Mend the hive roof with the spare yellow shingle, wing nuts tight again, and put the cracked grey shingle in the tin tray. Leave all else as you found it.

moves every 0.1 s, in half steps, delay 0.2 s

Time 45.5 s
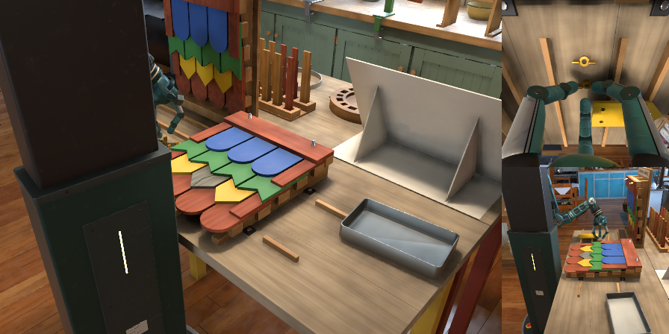C532 R435645532500600500404500472030t500476652i520512652m480512652e403605465

R504416500t500487500i512507500m489507500
R531414494500506500500t500483500i515509500m486508500
R560432488497512501500t500482500i516509500m484509500
R587462483497516501500t500482500i517510500m483510500
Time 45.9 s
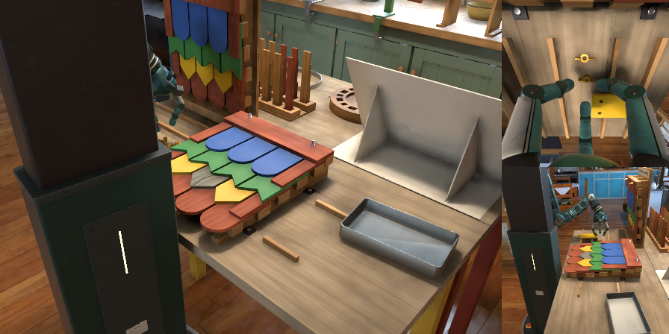C532 R436634532500600501404500473050t500466653i529517652m471517652e404604469

R602486479497518501500t500482500i517510500m483510500
R607498477498520499500t500483500i516509500m484509500
R607498478498520499500
R607500478498520499500
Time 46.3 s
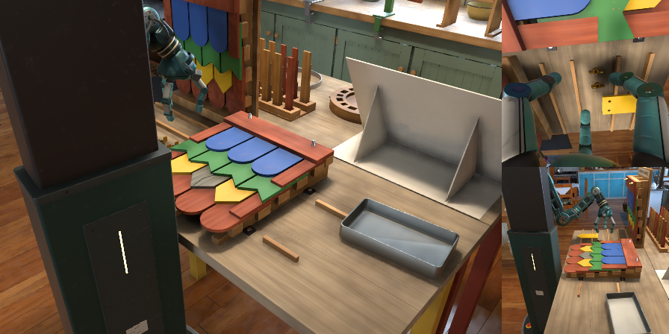C532 R455627528499600499401499485095t500444653i548528653m452528653e412602475

R607500478500520500500
R607500478500520500500
R607498478498520499500
R606498480499520497500
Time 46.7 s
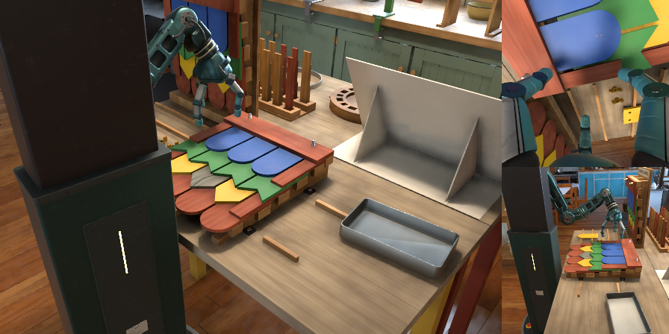C532 R477627523498600499400498499112t500435653i556532653m444532653e424598479

R604500479499520497500
R605502478498520499500
R602502479498518499500
R583506483499514497500
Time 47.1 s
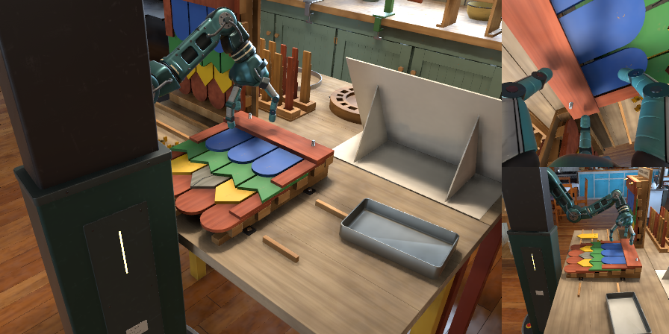C532 R500627518497600498401498514113t500435653i556532653m444532653e438590483

R555512490501510498500
R526510496501506498500
hold
hold
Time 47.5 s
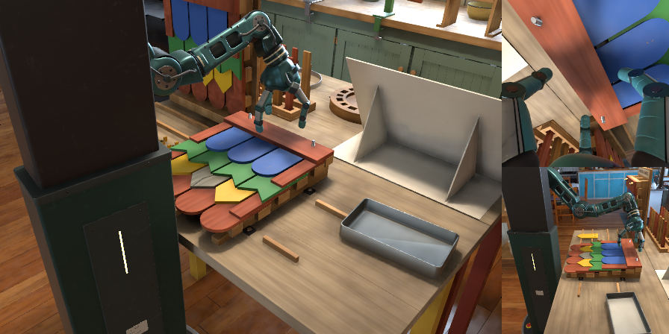C532 R516629515497600498403497524113t500435653i556532653m444532653e447584484

hold
hold
hold
hold
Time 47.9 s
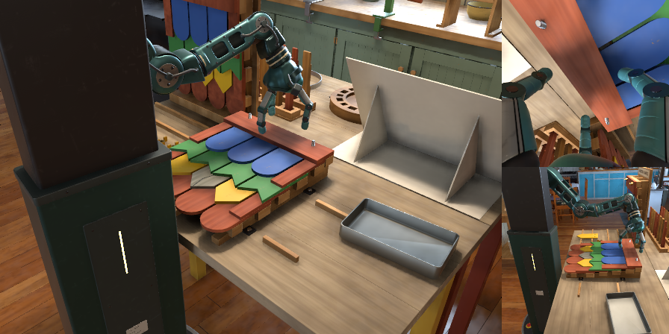C532 R516629515498600498403498524113t500435653i556532653m444532653e447584484

R498514499
R499528497
R499534497
R500530500498500499500
